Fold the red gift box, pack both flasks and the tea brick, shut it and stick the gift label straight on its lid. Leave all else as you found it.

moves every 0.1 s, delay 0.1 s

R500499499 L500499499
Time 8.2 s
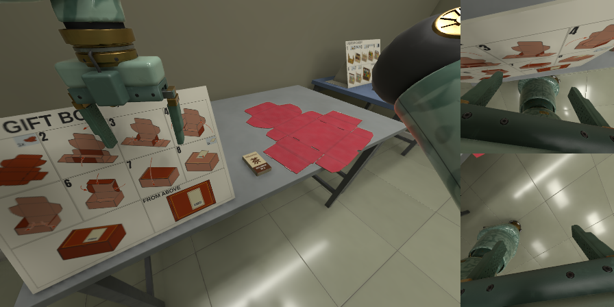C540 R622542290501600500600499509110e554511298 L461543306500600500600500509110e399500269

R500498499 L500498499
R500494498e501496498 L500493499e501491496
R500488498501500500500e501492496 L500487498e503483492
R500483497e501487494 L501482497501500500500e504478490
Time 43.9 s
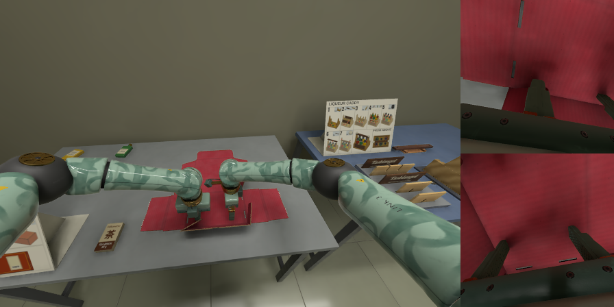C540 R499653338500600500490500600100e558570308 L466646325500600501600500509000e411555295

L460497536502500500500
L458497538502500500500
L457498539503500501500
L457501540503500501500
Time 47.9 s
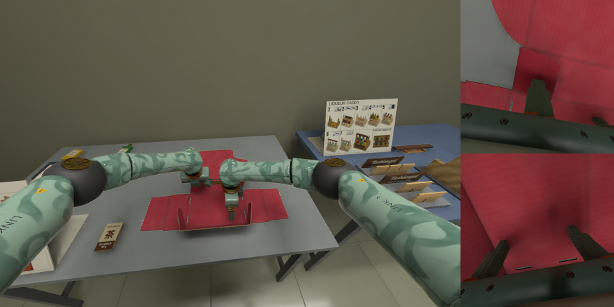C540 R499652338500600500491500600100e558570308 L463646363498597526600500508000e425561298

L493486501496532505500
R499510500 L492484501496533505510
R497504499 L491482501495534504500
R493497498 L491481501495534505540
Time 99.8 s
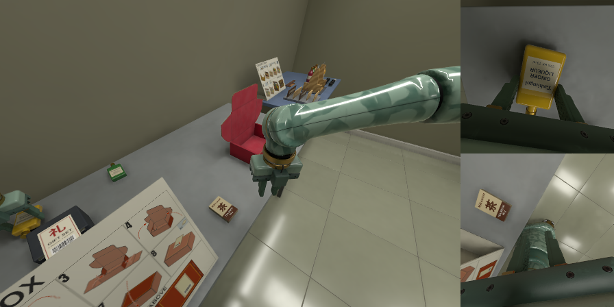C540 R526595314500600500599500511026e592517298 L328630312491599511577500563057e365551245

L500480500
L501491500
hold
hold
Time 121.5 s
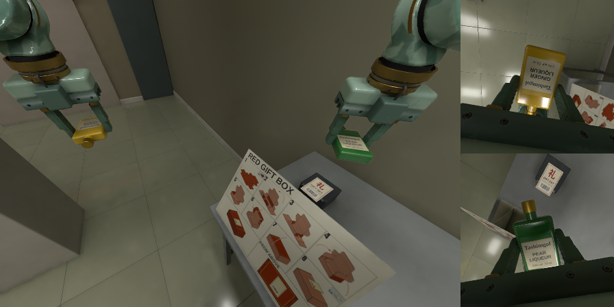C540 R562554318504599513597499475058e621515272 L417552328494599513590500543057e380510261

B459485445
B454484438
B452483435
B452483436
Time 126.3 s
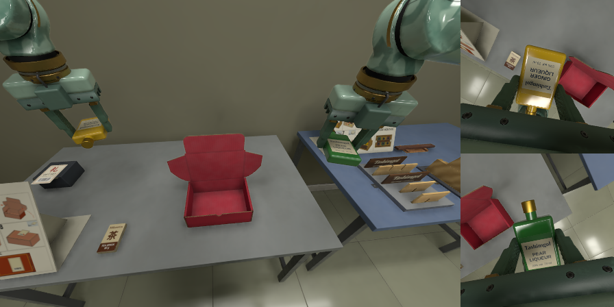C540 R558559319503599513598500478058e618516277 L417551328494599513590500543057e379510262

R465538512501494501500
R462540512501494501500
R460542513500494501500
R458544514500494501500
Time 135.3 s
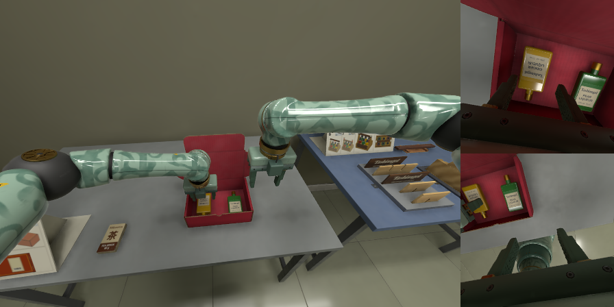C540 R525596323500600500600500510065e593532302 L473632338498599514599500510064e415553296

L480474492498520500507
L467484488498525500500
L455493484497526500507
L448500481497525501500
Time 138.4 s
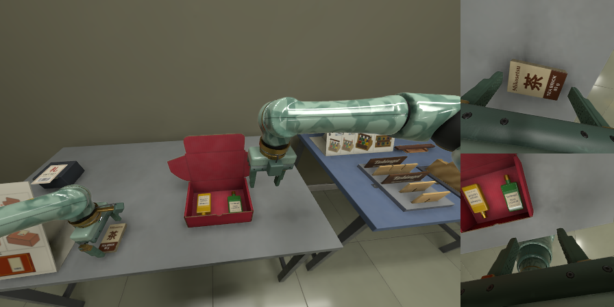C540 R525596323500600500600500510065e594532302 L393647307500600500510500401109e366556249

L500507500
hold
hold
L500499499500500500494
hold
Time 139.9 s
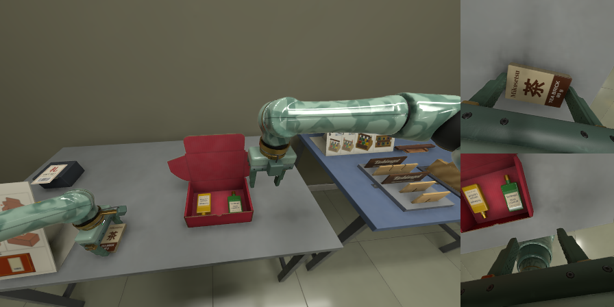C540 R525596323500600500600500510065e594532302 L393650307500600500511500401094e367558250

L500478500
L500474500
L500475500
L501485500
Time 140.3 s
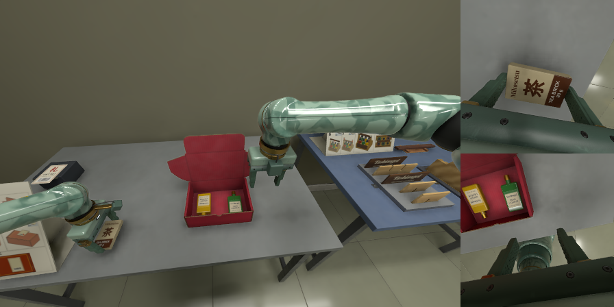C540 R525596323500600500600500510065e594532302 L392643307500600500511500401094e365555248

L500495500500499500500
hold
hold
L505485501
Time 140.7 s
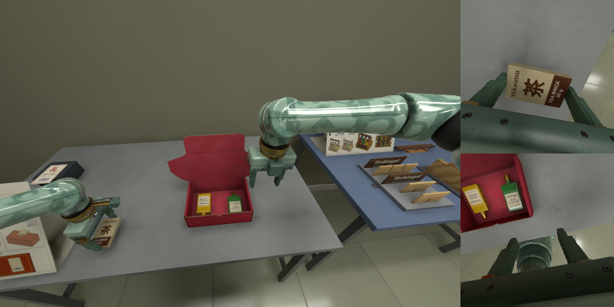C540 R525596323500600500600500510065e594532302 L393639307500600500511500401094e365554247

L513472504e500488504
L525470508
L537476512
L546484515
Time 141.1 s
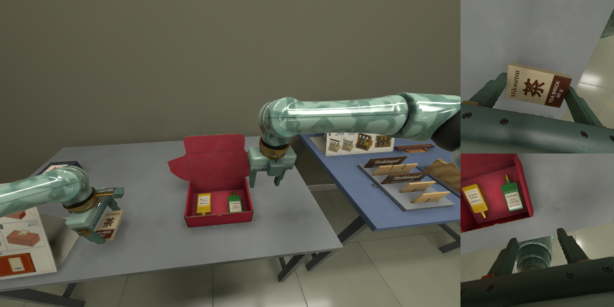C540 R525596323500600500600500510065e594532303 L401629310500600500511500401094e365551250

L553489517
L557493518
L560494519
L561495520
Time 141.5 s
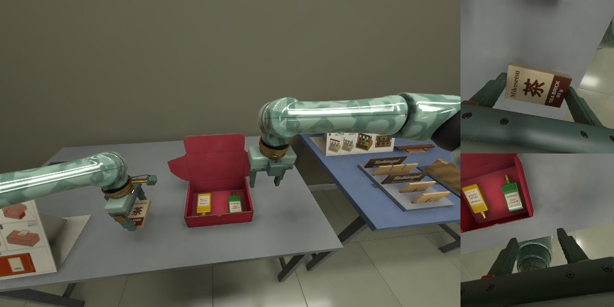C540 R525596323500600500600500510065e594532302 L424624318500600500511500401094e373551266

L561495520
L561495519e544497539
L560495519501501499500e546496535
L558495519
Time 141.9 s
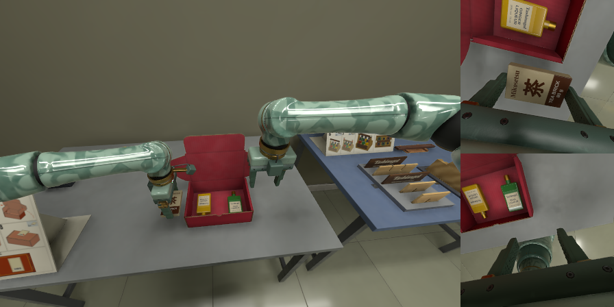C540 R525596323500600500600500510065e593532302 L448623325499600499511499401094e391550284

L555495517
L551495517
L547495515501500500500
L541496513
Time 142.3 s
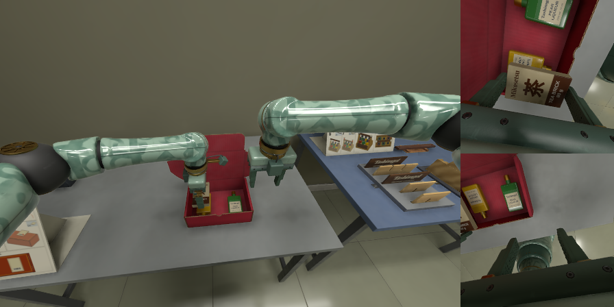C540 R525595322500600500600500510065e593531302 L475620334500600499510499401094e413550296

L534497511
L519498507
hold
L499499500
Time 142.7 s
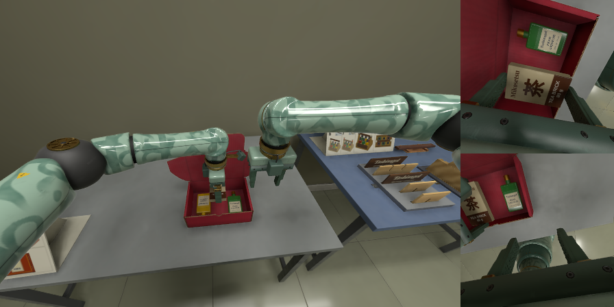C540 R525595322500600500600500510065e593531302 L488619338500600500510500401094e427550299

hold
hold
hold
R501499500
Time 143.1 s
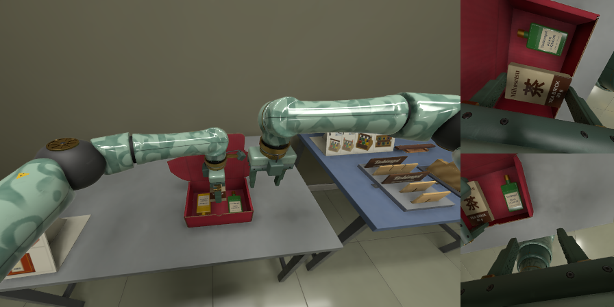C540 R525595322500600500600500510065e593531302 L488619338500600500510500401094e427550299

hold
hold
R500499499
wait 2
L501513502
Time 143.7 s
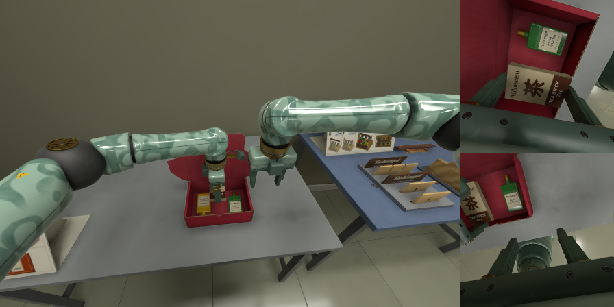C540 R525595323500600500600500510065e594531302 L487619338500600500510500401094e427550299

L501526503
L501531502
L500531501
L500530500
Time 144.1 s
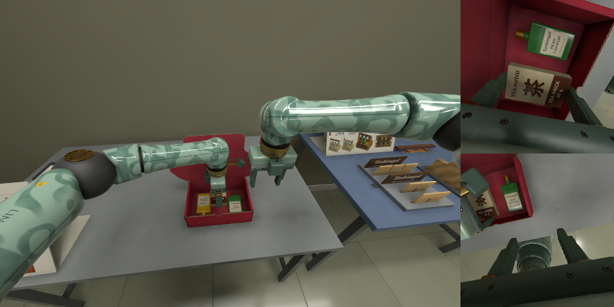C540 R525595322500600500600500510065e594531302 L488631339500600500510500401094e430557299

L500530499
L500530499
L500528500
L500520500
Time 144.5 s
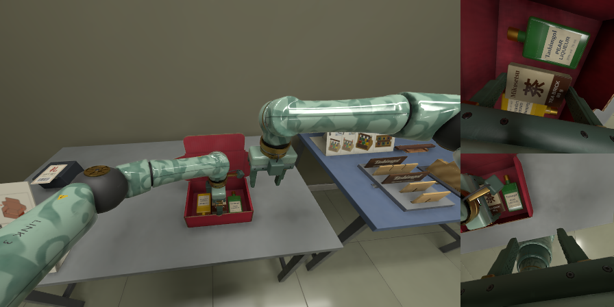C540 R525595322500600500600500510065e594531302 L488644339500600500510500401094e433566297

L500512499
L500505499
L500500500500500500510
L500500500
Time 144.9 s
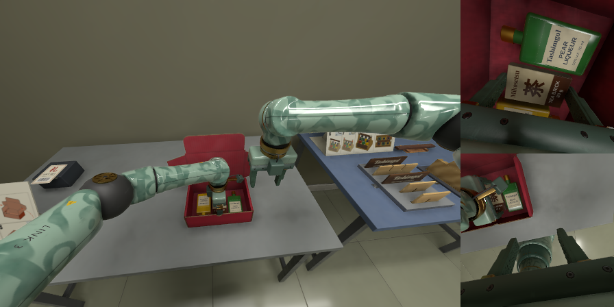C540 R525595323500600500600500510065e594531302 L488649339500600500510500401095e435570296

hold
hold
hold
hold
L500487500
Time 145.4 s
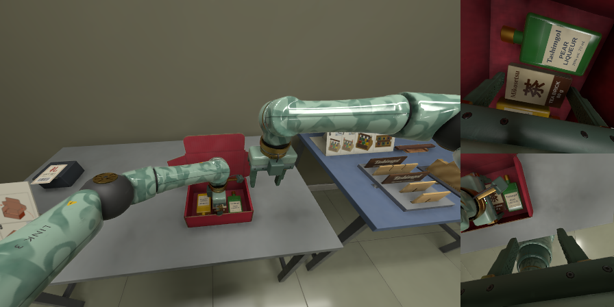C540 R525595323500600500600500510065e594531302 L488649339500600500510500401104e435570296

L500473500e492481505
L500466500
R498497500501497501495 L500464499
R490486505503483504500 L500463499
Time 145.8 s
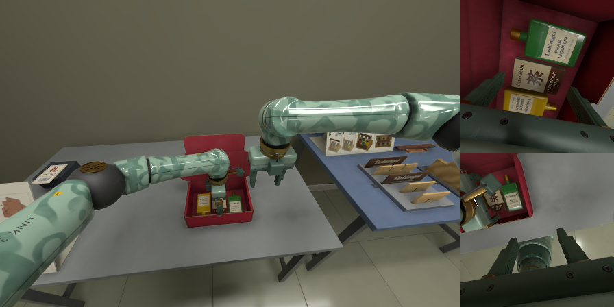C540 R525595323500600500599500510065e594531302 L488638339500600500510500401104e432563298

R480472509506468508490 L499464500500500500490
R472462512508461510500 L498469498500499499500
R467456515508460510485 L496475495500495498491
R464456522508461510500 L491479491501483493500
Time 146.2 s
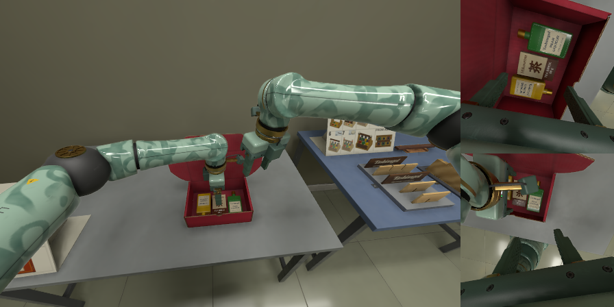C540 R515582327486599505583509556049e592532303 L487623339501600501512501401085e428554299

R463460530508460510495 L485481485503471488490
R466473540508460510500 L480485479506466486500
R472486548509460510495 L476490474507465486491
R480498547509461510500 L474494472509465486500
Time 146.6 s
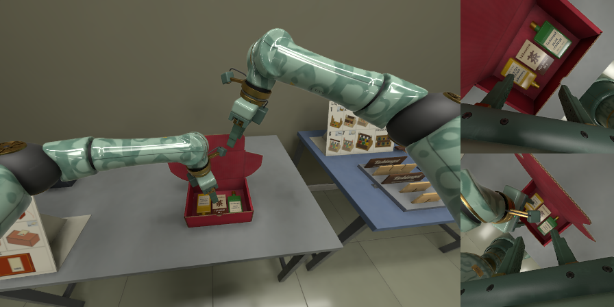C540 R501568340470595503541510591045e581534308 L481617333514599509547502412075e410549295

R486504540508464510500 L473496471511465488490
R492505522505478506500 L472498470511466490500
R498503507503493502500 L472501472512466492490
L474511483514465494500
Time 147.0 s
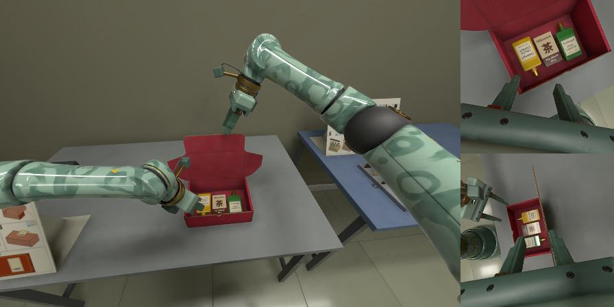C540 R495568356458591493491503600040e566541311 L469615320520592535585501448056e390549283

L478522497515465495500
R500500500500500500500 L486527511514469498500
R500500500 L494528520512474500500
L498527522507485500500e520521509
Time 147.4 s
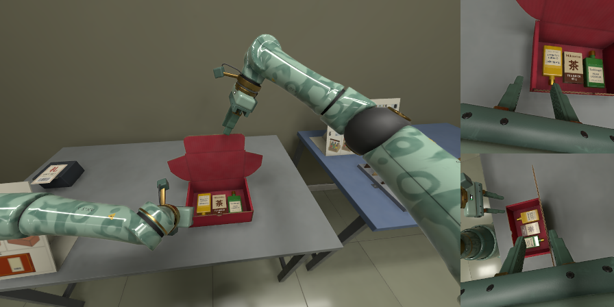C540 R495568356458591494490502599040e566541311 L459624319499579561600500501046e388561279

L499525520502495500497
L498521517
L498518514
L500510508
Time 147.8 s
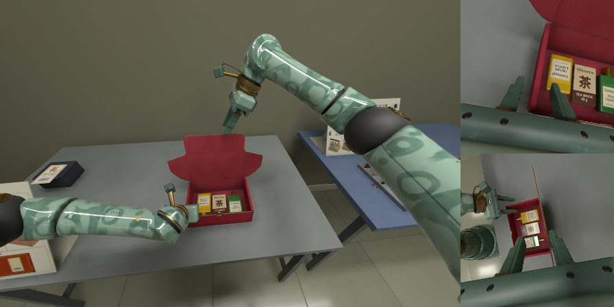C540 R495568356458591494490502599040e566541311 L458635328494577564599500510043e394568282

L501502503500500500464
hold
hold
hold
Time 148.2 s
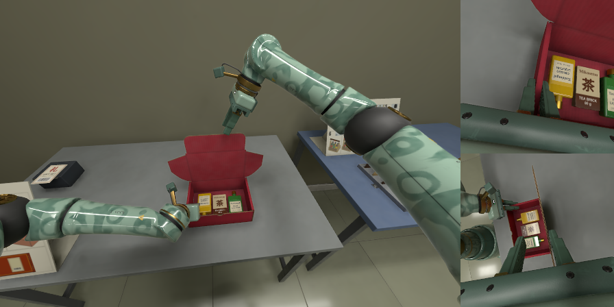C540 R495568356458591494490502599040e566541311 L458636330494577564599500510009e395569282

hold
L500500500500500500497
L500500500500500500504
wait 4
R501510500
R501520500
R501523499
R502521499
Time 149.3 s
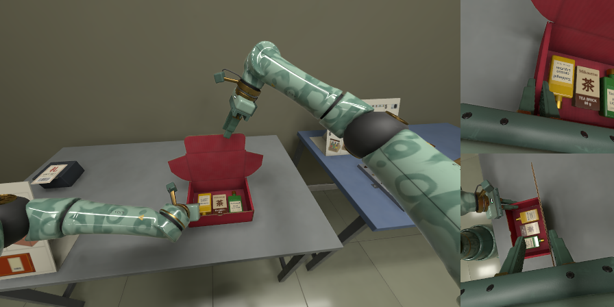C540 R495573357458591494490502599040e567544311 L458636330494577564599500510009e395569282

R502513499
R500504500500500500460
hold
hold
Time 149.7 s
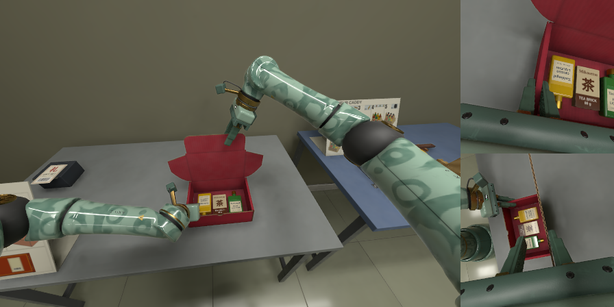C540 R495579356458591494490502599038e568548311 L458636330494577564599500510009e395569282

hold
R500499500502500500500
R501501502512500501500
R501502502524500502500
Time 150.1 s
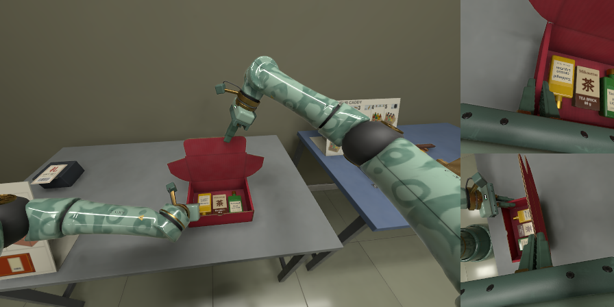C540 R495579357458591495490500599002e568548311 L458636330494577564599500510009e395569282

R502505495531501503500
R503507489534501504500
R503510486535500504500e532535482
R503513486536500503500e527541479 L500500499500500501500
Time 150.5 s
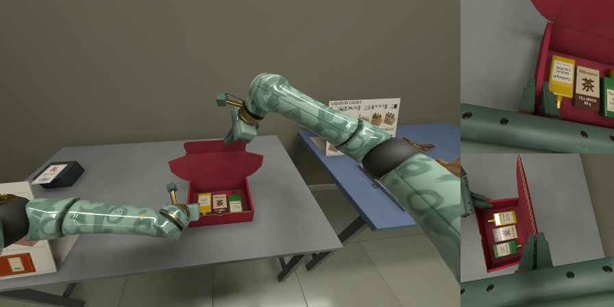C540 R495580354454583533491459591002e583557307 L458636330494577564599499510009e395569282

R503515487536501503500
R504516489536501503500
R504517491535501503500
R504517494533501503500
